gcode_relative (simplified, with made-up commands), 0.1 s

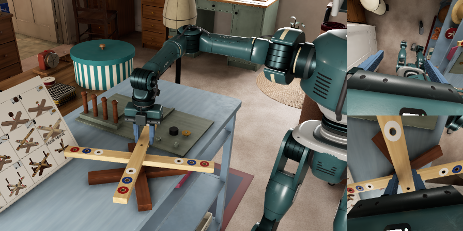R 430 -493 970, 1 1 -100, -44 90 0, 35. L 315 157 1264, 0 0 -100, 0 -100 0, 110. Base. Camera 1158 112 1604, -72 -49 -50, -57 82 2

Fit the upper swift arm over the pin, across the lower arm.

T1 G91 G1 X1.5 Y-2.5 Z-5.0 A0.0 B0.0 C0.0 S0.0
